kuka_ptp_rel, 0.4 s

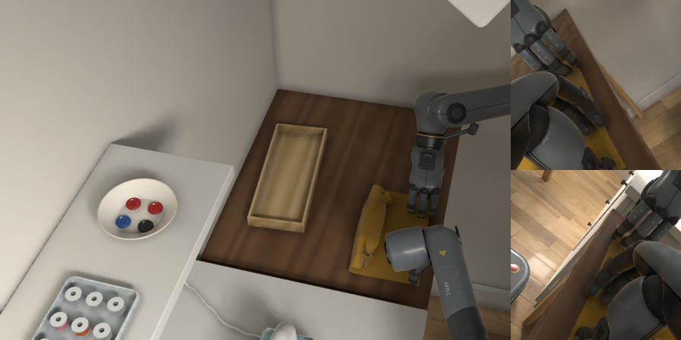R joints -12 45 -19 126 68 -75 -60, 344 -181 18, -1 0 -100, -2 100 0, 35, tips 17 21 123, 26 72 125, 6 72 125, -15 72 121. L joints 18 46 -61 125 50 -55 -23, 342 5 16, -1 -1 -100, -2 100 -1, 35, tips 17 -21 123, 26 -72 125, 6 -72 124, -15 -72 121. Torso joints 711. Base. Camera 289 951 1275, 27 -65 -71, -95 -31 -8

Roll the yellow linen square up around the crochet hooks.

R: PTP_REL {A1 0.03, A2 -0.14, A3 -0.28, A4 -0.47, A5 -0.15, A6 0.28, A7 -0.33}
R: GRIP(35.1)
L: PTP_REL {A1 0.04, A2 -0.02, A3 0.02, A4 0.02, A5 0.03, A6 -0.06, A7 0.04}
L: GRIP(33.8)
L: SET_thumb({thumb_x 0.9, thumb_y -1.2, thumb_z 1.0})
